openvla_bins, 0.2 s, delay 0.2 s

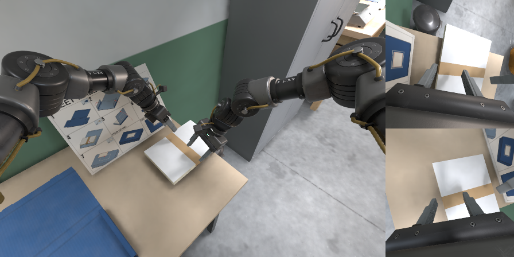R 13 83 704, -49 64 59, -62 -73 29, 62. L -98 -11 791, 43 58 69, 63 35 -69, 60. Base. Head 0 48. Camera 1510, 0 -67 -74

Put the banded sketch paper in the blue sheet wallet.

127 137 140 128 128 128 143 130 138 138 128 128 128 138 128 128 128 128 128
